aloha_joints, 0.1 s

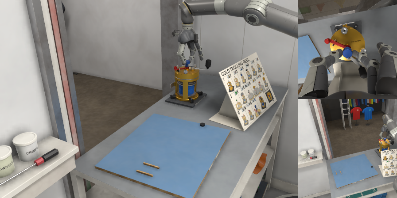R joints -5 66 -40 39 5 100 53, 808 -91 1041, 0 0 -100, -20 -98 0, 25, tips 0 -25 176, 30 95 176, 0 23 178, -30 95 176. Torso joints 819. Base. Camera 99 1320 1522, 52 -75 -41, -83 -56 -4
[-0.095, 1.150, -0.690, 0.680, 0.094, 1.740, 0.919, 0.17, 0.000, -0.025, 0.176, 0.030, 0.095, 0.176, 0.000, 0.023, 0.178, -0.030, 0.095, 0.176, 0.819, 0.000, 0.000, 0.000]

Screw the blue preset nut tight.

[-0.102, 1.156, -0.718, 0.677, 0.117, 1.749, 1.083, 0.07, 0.000, -0.015, 0.173, 0.030, 0.095, 0.176, 0.000, 0.010, 0.173, -0.030, 0.095, 0.176, 0.819, 0.000, 0.000, 0.000]
